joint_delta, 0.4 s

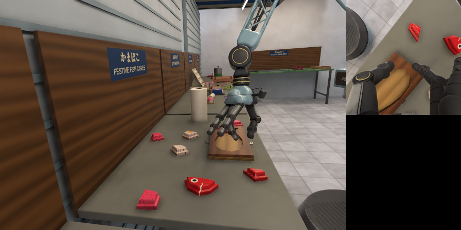R joints 2 39 7 114 24 27 -43, 663 112 849, 3 26 -96, 90 41 14, 46, tips 0 -36 176, 30 125 157, 0 34 178, -30 125 157. Torso joints 507. Base. Camera 908 826 1127, 1 -97 -26, -100 0 -7

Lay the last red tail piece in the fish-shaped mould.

R470537532468600524633499t500500500i500500500m500499500r500500500 B500500500
